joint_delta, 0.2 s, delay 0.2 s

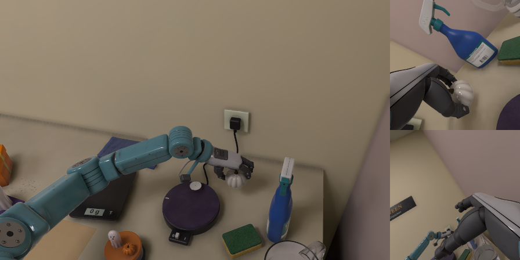R joints 37 31 -2 119 -75 53 -142, 441 -117 327, -25 97 -3, 90 24 37, 96, tips 15 -12 123, 21 106 124, 4 106 125. L joints 52 58 -27 87 61 -56 -13, 624 434 100, 32 15 -94, -90 37 -24, 56, tips 15 -11 124, 21 -83 126, 4 -82 125. Torso joints 292. Camera 387 -160 803, 16 76 -63, 96 -26 -7

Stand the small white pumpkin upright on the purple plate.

R498500501500501500498500 L299703574697660616501485t501478497i499515499m500508499 T501
